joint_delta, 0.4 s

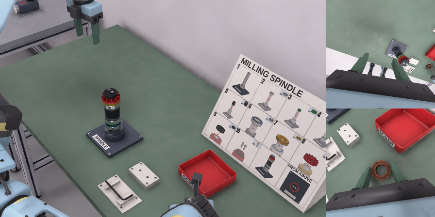R joints 107 74 -104 96 -58 38 -62, 517 -364 20, 32 56 -76, 87 -50 1, 54. L joints 145 28 -100 77 112 -97 59, 567 170 314, 0 -1 -100, 17 -99 1, 66. Torso joints 388. Base. Camera -9 -892 1006, 49 59 -64, 77 -64 1

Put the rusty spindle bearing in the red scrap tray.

R521508507513485517533490 L500501500501500500500500 B500500500
